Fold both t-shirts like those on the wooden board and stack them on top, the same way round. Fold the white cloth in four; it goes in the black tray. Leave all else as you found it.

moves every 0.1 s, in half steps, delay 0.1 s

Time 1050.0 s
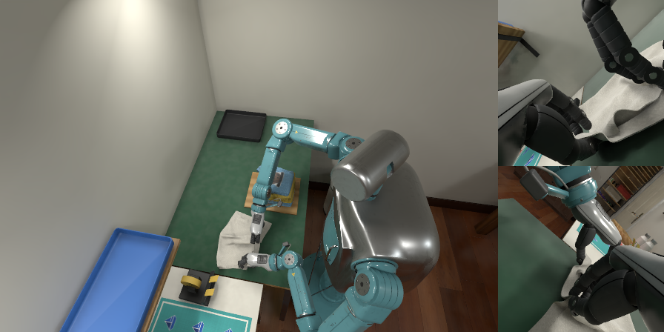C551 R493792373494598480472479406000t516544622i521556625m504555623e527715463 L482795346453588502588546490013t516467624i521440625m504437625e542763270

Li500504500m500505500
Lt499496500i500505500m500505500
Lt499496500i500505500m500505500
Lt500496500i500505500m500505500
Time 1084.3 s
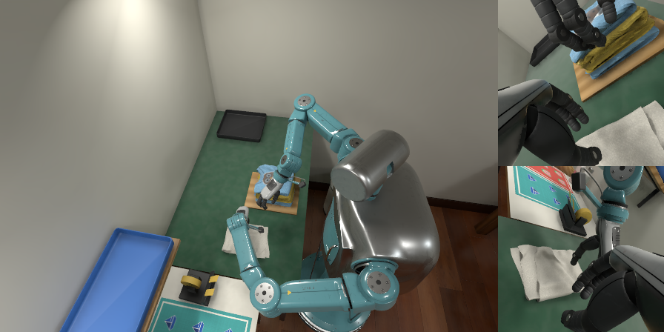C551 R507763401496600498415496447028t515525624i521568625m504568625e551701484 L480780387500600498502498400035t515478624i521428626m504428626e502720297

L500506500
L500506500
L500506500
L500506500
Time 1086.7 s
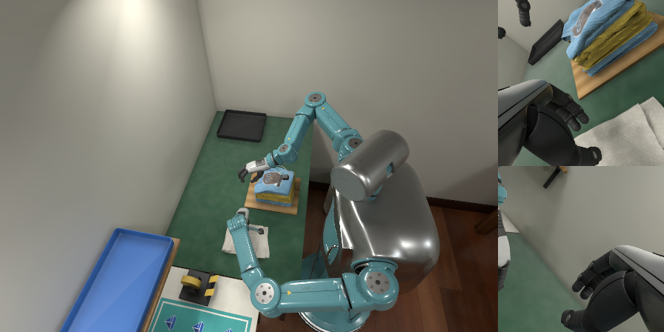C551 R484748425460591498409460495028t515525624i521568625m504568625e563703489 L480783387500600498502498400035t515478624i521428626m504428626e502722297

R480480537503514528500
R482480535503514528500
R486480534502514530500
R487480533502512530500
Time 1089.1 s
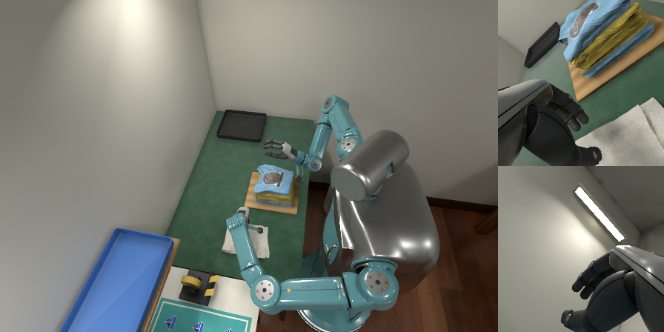C551 R508733452405517525484401505028t515525624i521568625m504568625e586709493 L480784388500600497498497400035t515478624i521428626m504428626e502722299

R575508484503494511500 L503510511499510499500
R576510483503494511500 L503510511497510500500
R578514481503496511500 L503510511499512501500
R576516480503496511500e501526496 L500512508500512500500
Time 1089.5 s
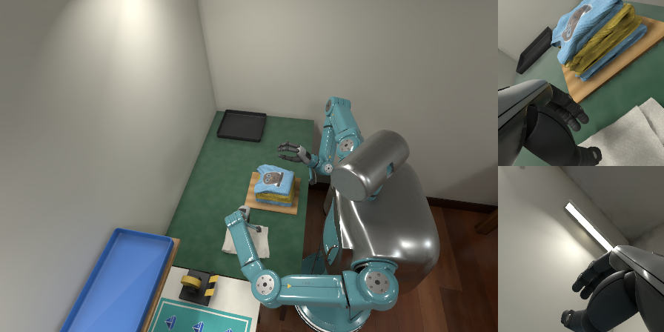C551 R524734449403508522492400502028t515525624i521568625m504568625e588710492 L481785391500600496490496401035t515478624i521428626m504428626e503724304

R575516478501494510500e508528494 L501512507500510500500
R562514483501496507500e516524496 L501512504499508501500
R545512486501496504500e523520494 L501510504499506501500
R538510487501496501500e525514494 L500510503499504499500
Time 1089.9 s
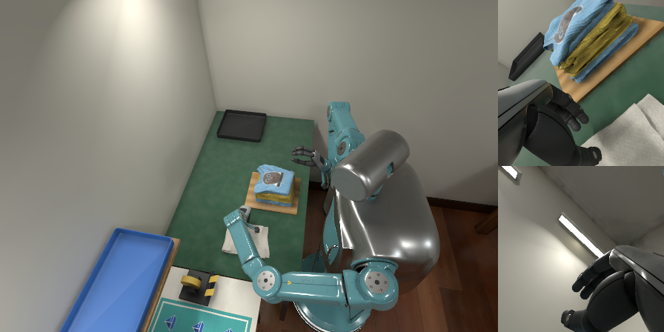C551 R538737445402502519498400501028t515525624i521568625m504568625e590715492 L481788392499600496483496402035t515478624i521428626m504428626e504725307

R541512484500496500500e528514494 L500510503500504500500
R551518477500494497500e530518493 L501516501
R558524470499492493500e528522491 L500520503
R555526467500490492500e525524489 L500524503
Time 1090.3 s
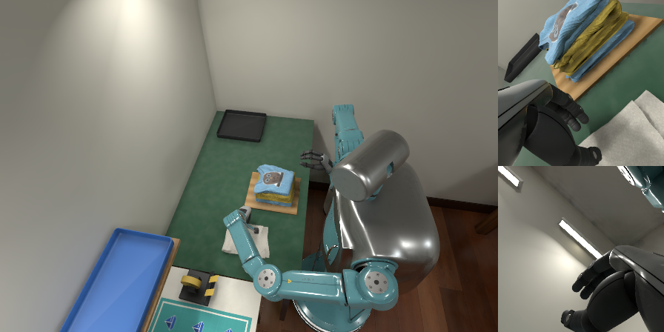C551 R548740441401503515497400500028t515525624i521568625m504568625e596718490 L481791392499600496481496402035t515478624i521428626m504428626e505727309

R545526469499492493500e523526489 L500522500
R534520474500494494500 L500518500
R523514483 L499512499
L500506500
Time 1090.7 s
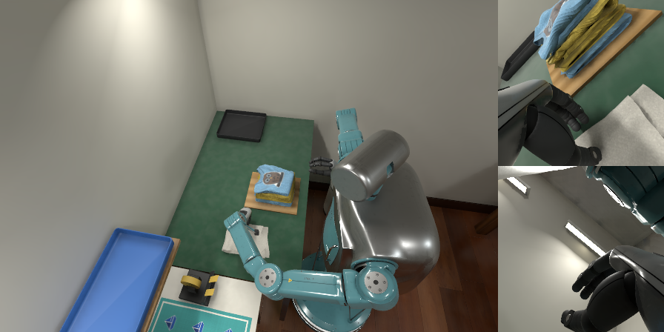C551 R557745435401508510492400501028t515525624i521568625m504568625e601723488 L481795393499600496481496402035t515478624i521428626m504428626e506729310

R501502499 L500502500
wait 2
L500502500
L500504500
L500504500
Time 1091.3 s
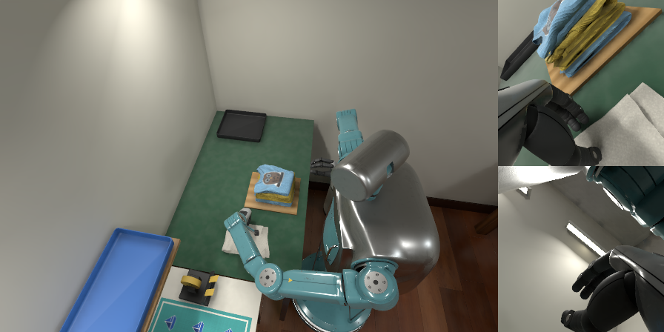C551 R558745434401508510492400500028t515525624i521568625m504568625e601724488 L481795393499600496481496402035t515478624i521428626m504428626e506729310

L500506500
L500506500
L500506500
L500506500
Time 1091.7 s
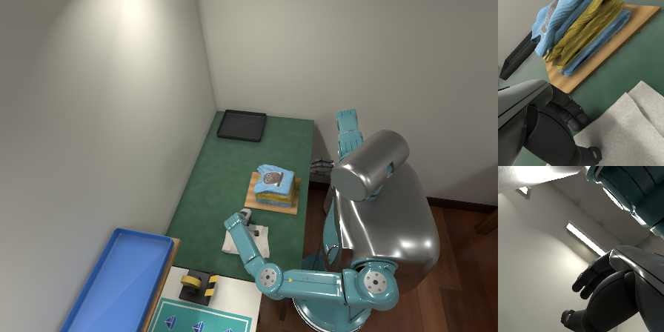C551 R558745434401508510492400500028t515525624i521568625m504568625e601724488 L481797393499600496481496402035t515478624i521428626m504428626e506730311

L500506500
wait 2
L500506497i500501500m500501500
Lt501495499i500504499m500502499
L499506496t501490499i500507499m500504499
L499506493t502485497i500510498m500505499
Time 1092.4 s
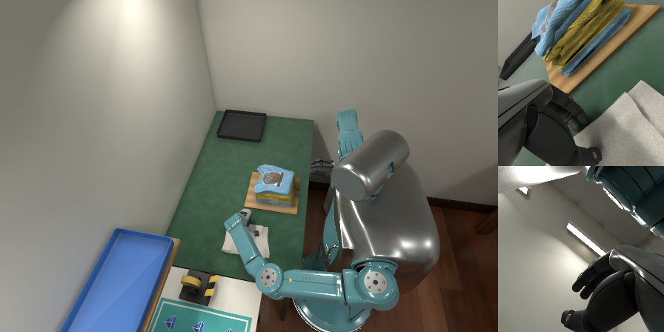C551 R558745434401508510492400500028t515525624i521568625m504568625e601724488 L481797393499600496481496402034t515478624i521428625m504429625e507730311

L499504493t501489498i500507499
L500504494t501487497i500507498m500505499
Lt501491498i500506499m500505499
L499504496t501492498
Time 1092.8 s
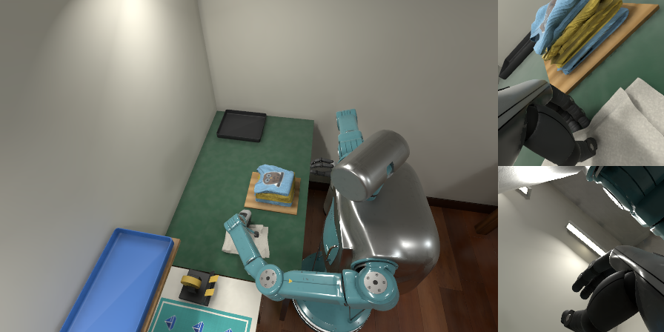C551 R558745434401508510492400500028t515525624i521568625m504568625e601724488 L481797392499600496481496402014t516465622i521438624m504434624e506731310

L497504494t500494499i499506499m500504500
L499504493t500494499
L499506493i499507499m500503500
Lt500494498i500507498m501504499
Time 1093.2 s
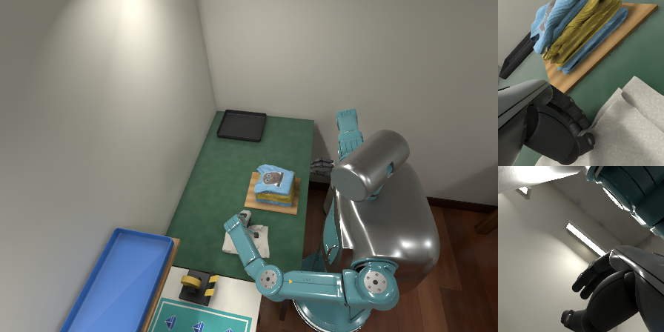C551 R558745434401508510492400500028t515525624i521568625m504568625e601724488 L481797391499600496481496402005t516460621i521440624m504439624e506731309

L499506493t500494498i500508498
L497506492t500493498m500504499
L497506492i500508498m500504499
L497506492
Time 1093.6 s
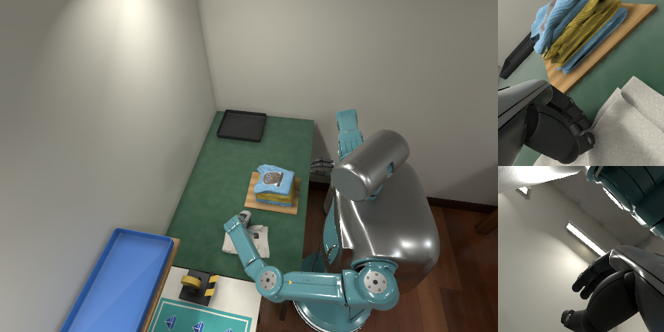C551 R558745434401508510492400500028t515525624i521568625m504568625e601724488 L481797391499600496481496402004t517459621i521441624m504439624e506731309

L500506492t500492498i500509498m500505499
L500506492t500492497
L499506493i499509497m500506498
L499506493t500491497i499510497
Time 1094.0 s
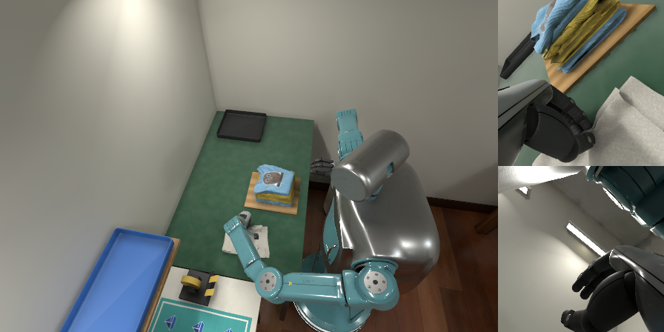C551 R558745434401508510492400500028t515525624i521568625m504568625e601724488 L481797390499600496481496402003t517459622i521441625m504440625e506731308

hold
hold
L497508494t500490496m501506498
hold
hold
Li499510496
hold
hold
L499506496
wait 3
